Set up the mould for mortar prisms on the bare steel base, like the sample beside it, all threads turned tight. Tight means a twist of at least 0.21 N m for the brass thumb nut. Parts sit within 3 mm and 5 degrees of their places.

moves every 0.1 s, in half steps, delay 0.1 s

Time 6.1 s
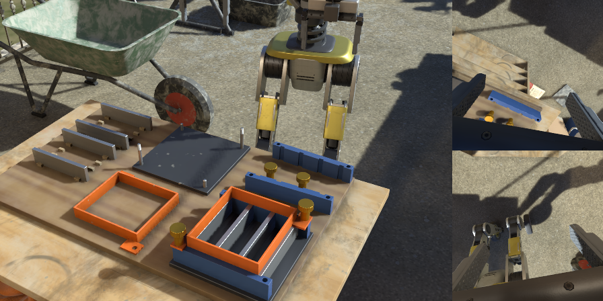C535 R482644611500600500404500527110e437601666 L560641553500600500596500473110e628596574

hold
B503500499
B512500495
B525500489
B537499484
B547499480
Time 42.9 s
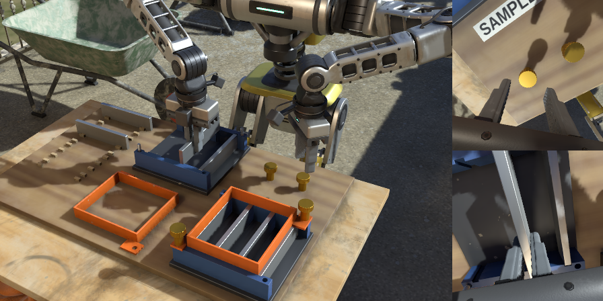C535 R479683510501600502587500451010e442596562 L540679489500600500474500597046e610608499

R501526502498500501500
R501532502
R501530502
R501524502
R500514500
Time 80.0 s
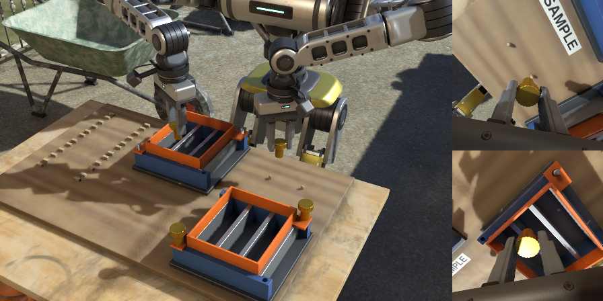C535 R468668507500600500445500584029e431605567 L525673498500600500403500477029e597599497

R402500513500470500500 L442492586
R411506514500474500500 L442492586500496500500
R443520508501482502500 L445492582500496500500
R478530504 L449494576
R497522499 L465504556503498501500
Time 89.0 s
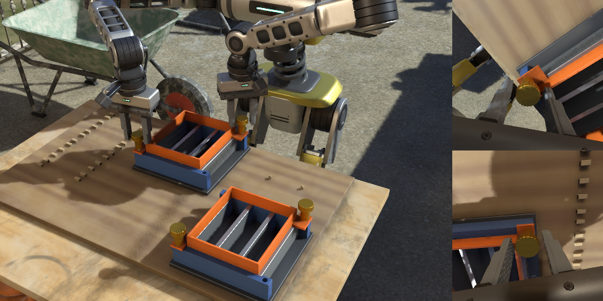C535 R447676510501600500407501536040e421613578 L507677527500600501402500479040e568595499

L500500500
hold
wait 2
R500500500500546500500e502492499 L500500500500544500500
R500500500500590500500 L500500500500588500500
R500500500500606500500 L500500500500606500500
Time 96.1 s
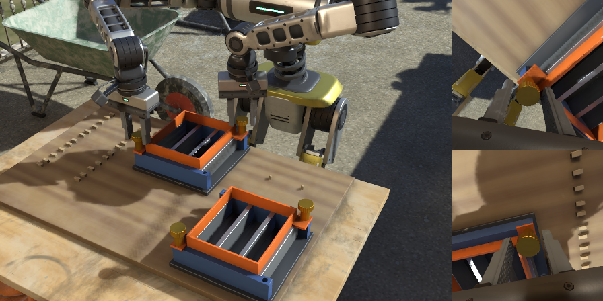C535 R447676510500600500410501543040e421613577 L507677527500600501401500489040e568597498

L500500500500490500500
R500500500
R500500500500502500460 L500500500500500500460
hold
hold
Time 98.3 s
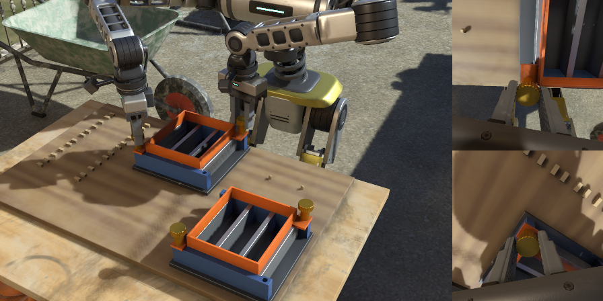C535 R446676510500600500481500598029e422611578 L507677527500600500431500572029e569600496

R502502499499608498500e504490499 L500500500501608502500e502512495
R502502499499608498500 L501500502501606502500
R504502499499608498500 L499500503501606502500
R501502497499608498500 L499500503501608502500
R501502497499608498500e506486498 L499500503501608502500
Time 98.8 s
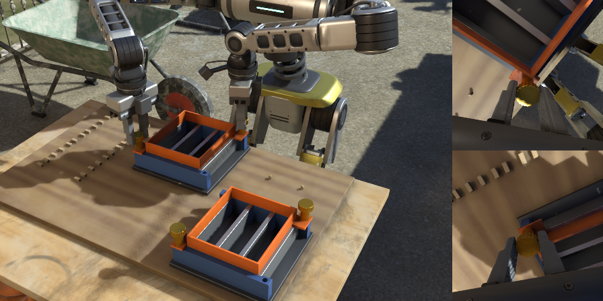C535 R446676510500600500573500568029e422609577 L507677527500600500523500597029e569604495

R501500497499610498500 L499500503501608502500
R501500497499610498500 L499500503501606502500e501510497
R501500497499608498500 L499500503501606502500
R501500497499608498500 L499500503501608502500
R500500496499608498500 L501500502501608502500
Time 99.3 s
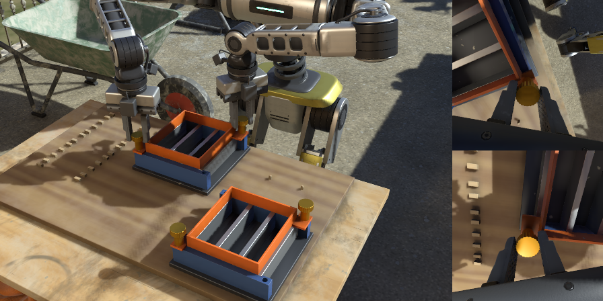C535 R447677511500600500597500474029e424605577 L507677527501600500594500533029e569608494

R500500496499608498500 L501500502501606502500e504506499
R499500496499610498500 L501500502501606502500
R499500498499610498500e506484500 L501500502503608501500
R499500498498608501500 L501500504503608501500
R499500498498608501500 L501500504501608502500
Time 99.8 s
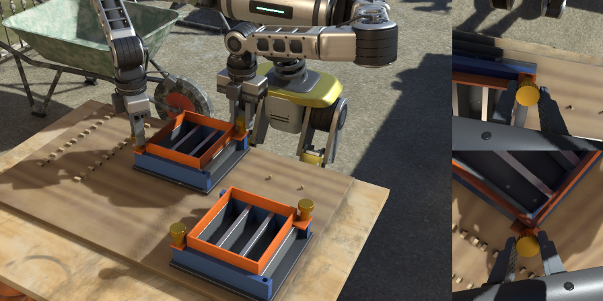C535 R447677510501600500529500404029e425602576 L507677527500600500579500438029e569611493

R499500498500608500500 L501500502501608502500
R499500498500608500500 L501500502503606501500e502506499
R499500498500610500500 L501498502502606499500
R500500500500602500500e512480498 L501498502502600499500
R500500500500564500500 L501498502502562499500
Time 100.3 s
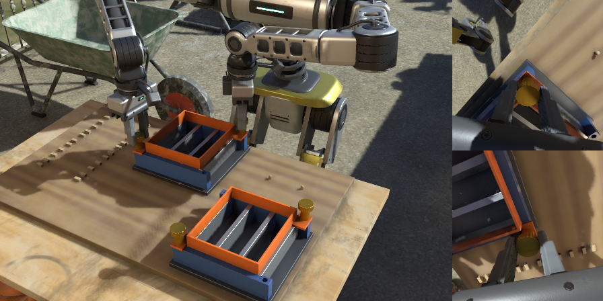C535 R447677510500600500434500425029e427598576 L507677527500600500491500400029e570613493

L501498502502522499500
hold
R500500500500500500500
R500500500500500500511 L501498502502500499511
hold
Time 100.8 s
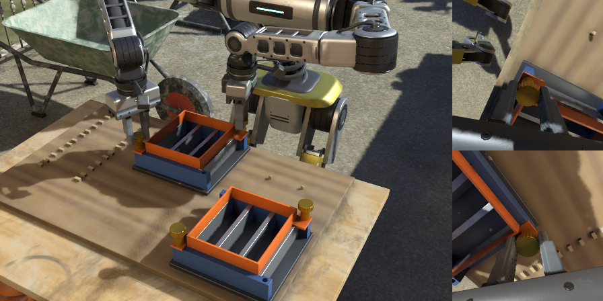C535 R447677510500600500421500438034e428597575 L507677527500600500473500404029e570614493

hold
L500500500500500500500
R500500500500492500500 L500502500500492500500
R500500500500454500500 L502500499500456500500
R500500500500414500500 L500500500500416500500
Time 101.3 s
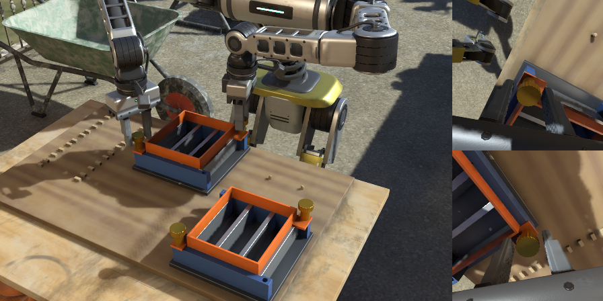C535 R447677510500600500426500433040e428597575 L507677527500600500479500402040e570614493

R498500501500396500500 L500500500500398500500e499486503
R500500500500392500500 L500500500502394499500
R500500500498392501500 L500500500502392499500
R500500500498392501500 L499500498500392500500
R500500500500390500500 L500500500499394498500
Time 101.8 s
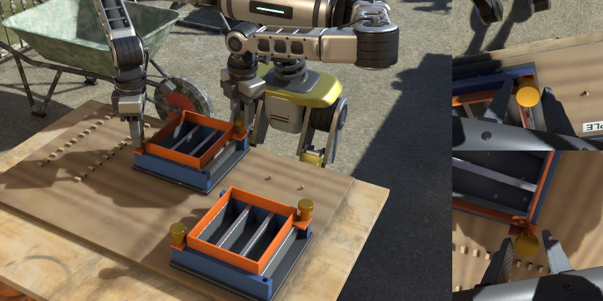C535 R447677510501600499513499401040e425601576 L507677527500600501568501427040e570612493

R500500500500390500500e496510500 L500500500500394500500e499486503
R500500500500392500500 L500500500500392500500
R500500500498392501500 L500500500500392500500
R500502500498390501500 L500500500502394499500
R500500500500390500500 L500500500502394499500e498484505
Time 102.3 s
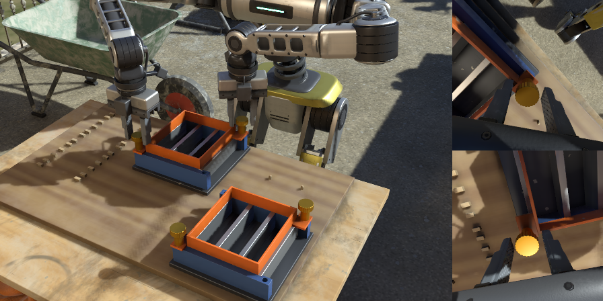C535 R447676510501600499591499459040e424605577 L507677527500600500598500518040e570609494

R500500500501392502500 L500500500500392500500
R500500500500392500500e498506501 L500500500500392500500
R500500500500390500500 L500500500500394500500
R500500500500392500500 L500500500500394500500
R500500500498392501500 L500500500500394500500
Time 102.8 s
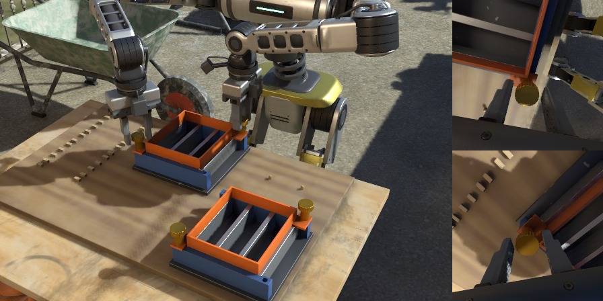C535 R447677510500600500582500557040e423608577 L507677527500600500538500592040e569606495

R500500500498390501500 L500500500502392499500
R500500500500390500500e498506501 L500500500502392499500e496480508
R500500500500392500500 L500500500499394498500
R500500500500392500500 L500500500499394498500
R500500500500390500500 L500500500500392500500
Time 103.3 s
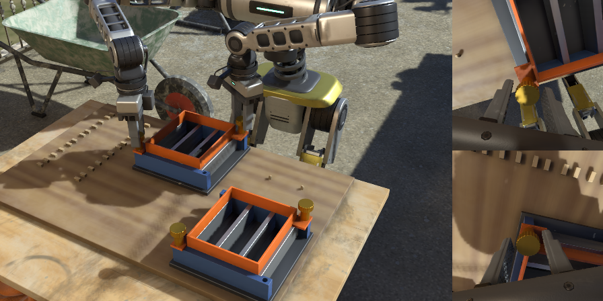C535 R447677510501600499495501600040e422610578 L507677527500600500443500582040e569601496

R500500500500390500500 L500500500500392500500
R500500500501392502500e500502500 L500500500500394500500
R500500500498392501500 L500500500500394500500
R500500500500398500500 L502500499502400499500
R500502500500436500500 L500500500502438499500
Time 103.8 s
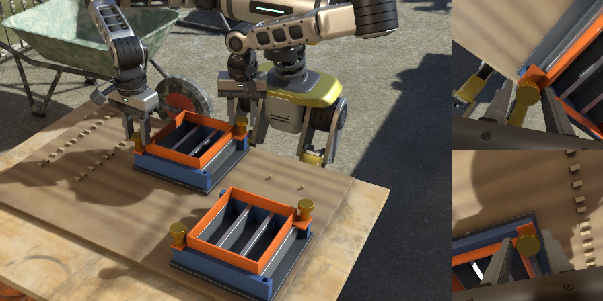C535 R447676510501600499412501548040e421613578 L507677527500600500400500497040e568598497

L500500500500478500500
R500500500 L500500500
R500498500500500500460 L500500500500500500460
hold
hold
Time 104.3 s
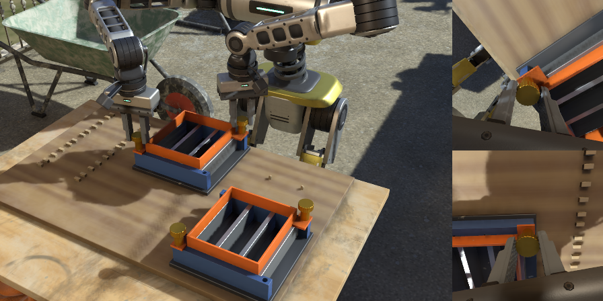C535 R447677510501600500405501531029e421614578 L507677527500600501402500478029e568597498

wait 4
R500500500500546500500 L500500500500544500500e498500501
R500500500500590500500 L500500500500590500500
R500500500500608500500e502490499 L500500500500606500500
R502500499500608500500 L500500500500606500500
R502498499500608500500 L500500500498606501500
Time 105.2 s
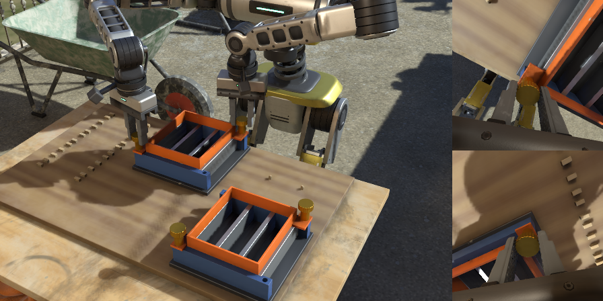C535 R447677510500600499434501575029e421612578 L507677527500600501405500530029e568598497

R502498499500610500500e504488499 L500500500498608501500
R502498499499610498500 L500500500500608500500
R502498499499608498500 L500500500500608500500
R502498499499608498500 L498500501501608502500
R502498499499610498500e506486498 L499500503501606502500e501508497
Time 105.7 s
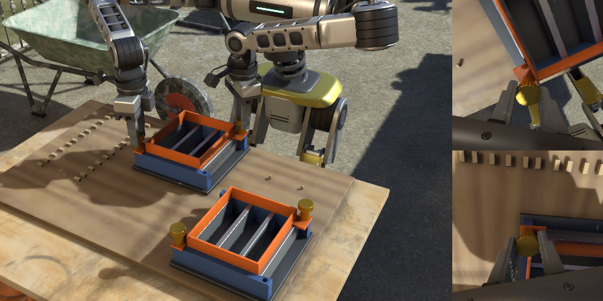C535 R446677510500600500529500596029e422610578 L507677527500600500474500597029e569604495

R501498497499610498500 L499500503501606502500
R501498497499610498500 L499498503501608502500
R501498497499610498500 L499498503501608502500
R501498497499608498500 L499498503501608502500
R501498497499608498500e506486498 L499498503501606502500e501508497
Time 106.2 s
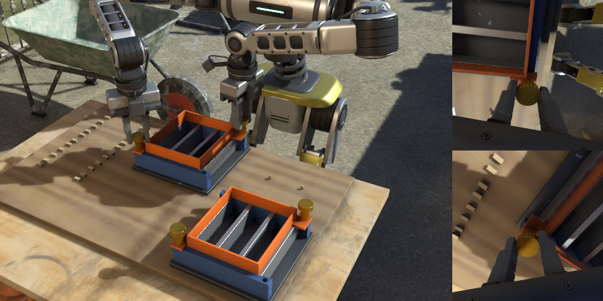C535 R447677510500600500597500525029e423607577 L507677527500600500567500574029e569607494

R501498497499610498500 L499498503501606502500
R501498497499610498500 L499498503501608502500
R501498497499610498500 L501498502501608502500
R499498498499610498500e506484500 L501498504501608502500
R499498498499608498500 L501498504501608502500e502504499
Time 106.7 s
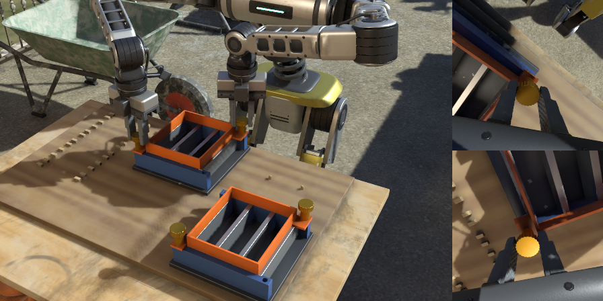C535 R447677510500600500572500431029e424604577 L507677527500600500599500484029e570610493

R499498498497608499500 L501498504501608502500
R499498498498610501500 L501498504501608502500
R499498498500610500500 L501498502500606500500
R499498498500610500500 L501498502500606500500
R499498498500610500500 L501498502500608500500e500502500
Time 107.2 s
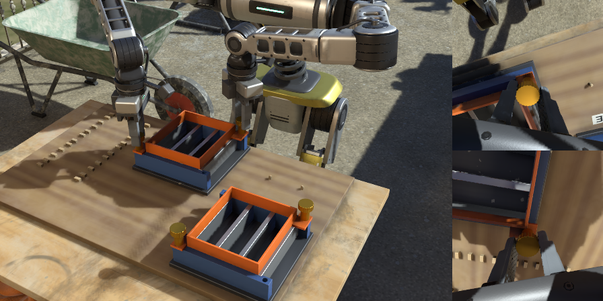C535 R447677510500600500479500402029e426600576 L507677527500600500540500408029e570613493

R500498500500602500500e512478498 L501498502500600500500
R500498500500564500500 L501498502500562500500
L503498501500524500500
hold
R500498500500500500500
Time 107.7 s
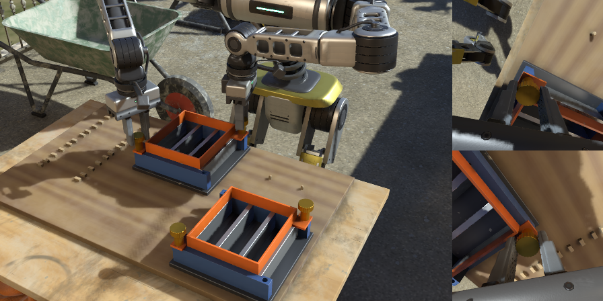C535 R447677510500600500421500438029e428597575 L507677527500600500473500404029e570614493

R500498500500500500511 L501498502500498500511
hold
hold
hold
R500500500500492500500 L502500499500494500500
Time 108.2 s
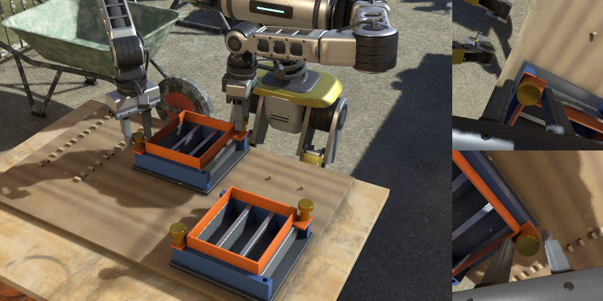C535 R447677510500600500421500438040e428597575 L507677527500600500473500404040e570613493

R500500500500454500500 L502500499500456500500
R500500500500414500500 L500500500502414499500
R498500501500394500500 L500500500502396499500
R500500500500390500500 L499500498500394500500
R500500500498390501500 L500500500500392500500e501488502
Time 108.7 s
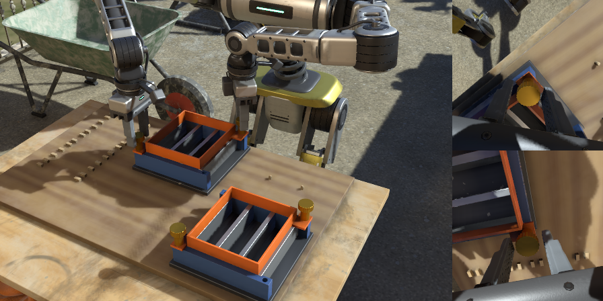C535 R447676510501600500464500407040e426600576 L507677527500600501525501403040e570613493

R500500500498390501500 L500500500500392500500
R501500502500390500500 L498500501500392500500
R500500500500390500500e496510500 L500500500502392499500e498486505
R500500500500390500500 L500500500502392499500
R500500500498390501500 L500500500500394500500
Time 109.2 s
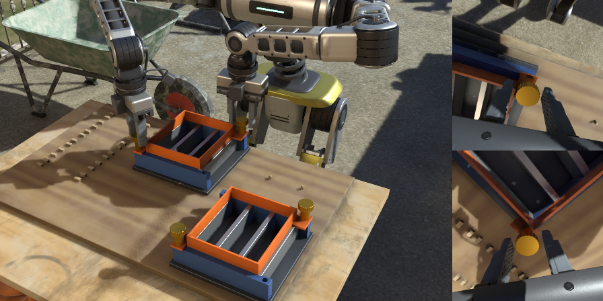C535 R447676510501600500561499421040e424604577 L507677527500600501595500469040e570610493

R500502500498390501500 L500500500499394498500
R500500500500390500500 L500500500499392498500
R500500500501390502500 L500500500500392500500
R500500500498390501500e498504501 L500500500500392500500e501486502
R500500500500390500500 L500498500500392500500
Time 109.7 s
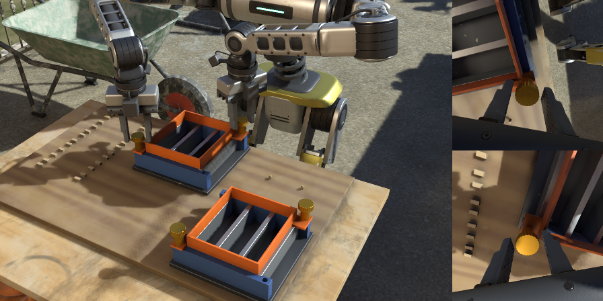C535 R447676510500600500599500512040e423608577 L507677527500600500577500564040e569608494

R500500500500390500500 L500500500500392500500
R500502500500390500500 L500500500500392500500e500484504
R500500500500390500500 L500500500500394500500
R500500500500390500500 L500500500500394500500
R500500500498390501500 L500500500502392499500
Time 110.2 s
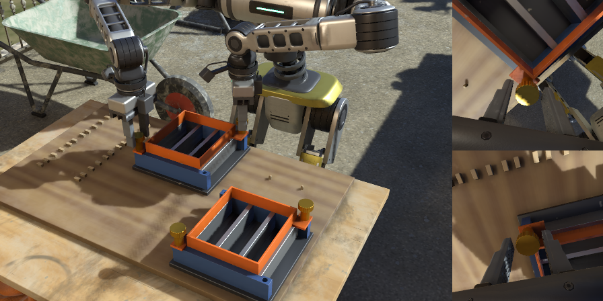C535 R447677510501600500541500591040e422610577 L507677527500600500488500599040e569604495

R500500500498390501500e498502501 L500500500502392499500e498480507
R500500500500390500500 L500500500500392500500
R500498500500390500500 L500498500500392500500
R500500500500390500500 L500500500500394500500
R500500500500388500500 L500500500499394498500
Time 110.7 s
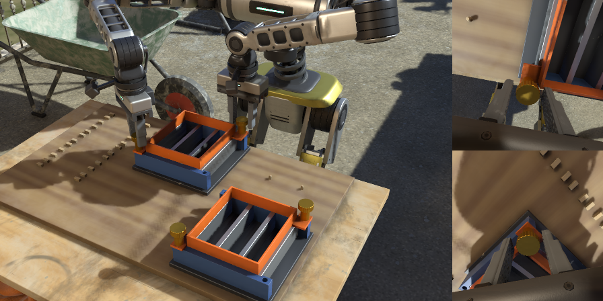C535 R447677510501600500443501582040e421612578 L507677527500600501409499542040e569599497

R500500500501396502500 L501500502501400497500
R500500500498436501500 L500500500500436500500
R500500500500478500500
L500500500500496500500
R500500500500500500460 L500500500500500500460
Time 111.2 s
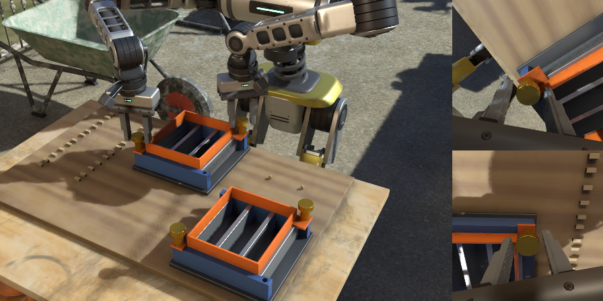C535 R447677510501600500403501525040e421614578 L507677527500600500403500476040e568597498

hold
hold
hold
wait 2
R500500500500544500500e502490499 L500500500500542500500
R500500500500588500500 L500500500500584500500
